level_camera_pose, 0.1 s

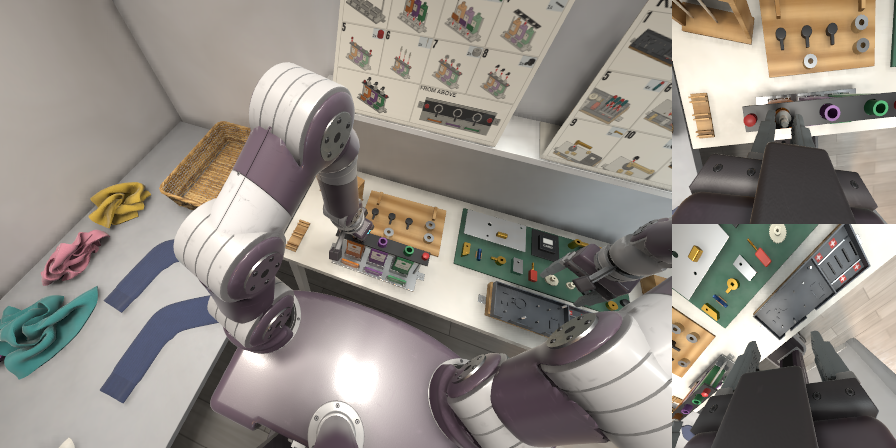R 523 609 195, -1 100 1, 59 1 -80, 74. L 59 662 367, 21 94 28, 81 0 -59, 25. Base. Camera 825, 0 86 51, 100 0 0
R631652299499600501559501420074 L515666342521594528581500441025 B500500500

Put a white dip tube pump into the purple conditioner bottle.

L515665342
